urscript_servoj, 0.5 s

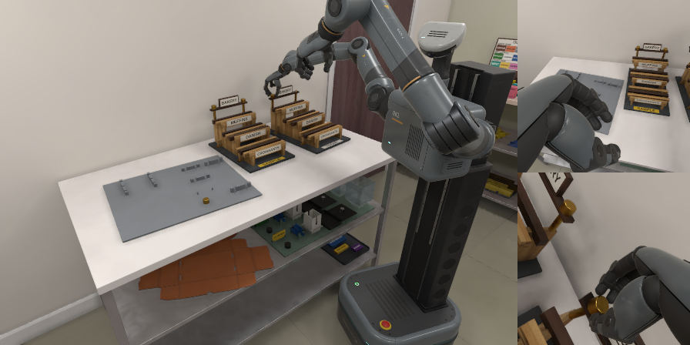R joints 27 128 -63 78 118 -35 8, 341 -828 219, -7 -14 -99, 76 -65 4, 24, tips 16 29 123, 26 69 124, 6 68 124, -13 41 60. L joints 100 56 -37 91 120 -90 47, 466 -3 522, -40 -34 -85, -76 64 10, 29, tips 17 -24 123, 26 -70 125, 6 -70 124, -15 -70 121. Torso joints 576. Base. Camera 885 899 728, -22 -85 -48, -96 27 -3
servoj([0.4784, 2.2275, -1.0950, 1.3663, 2.0634, -0.6069, 0.1320]) # right
rq_move(192) # right
set_thumb([0.016, 0.029, 0.123]) # right
set_index([0.026, 0.069, 0.124]) # right
set_middle([0.006, 0.068, 0.124]) # right
set_ring([-0.013, 0.041, 0.060]) # right
servoj([1.7515, 0.9703, -0.6473, 1.5942, 2.0869, -1.5634, 0.8202]) # left
rq_move(177) # left
set_thumb([0.017, -0.024, 0.123]) # left
set_index([0.026, -0.070, 0.125]) # left
set_middle([0.006, -0.070, 0.124]) # left
set_ring([-0.015, -0.070, 0.121]) # left
set_torso([0.576])
set_base([0.000, 0.000, 0.0000])

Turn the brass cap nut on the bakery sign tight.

servoj([0.8128, 2.1206, -1.2774, 1.0903, 2.4791, -0.8398, -0.7500]) # right
rq_move(207) # right
set_thumb([0.017, 0.031, 0.123]) # right
set_index([0.025, 0.064, 0.124]) # right
set_middle([0.006, 0.064, 0.125]) # right
set_ring([-0.013, 0.041, 0.067]) # right
servoj([1.7499, 0.9735, -0.6456, 1.5965, 2.0879, -1.5634, 0.8197]) # left
rq_move(178) # left
set_index([0.025, -0.069, 0.125]) # left
set_ring([-0.014, -0.071, 0.121]) # left
set_base([0.000, 0.000, 0.0003])
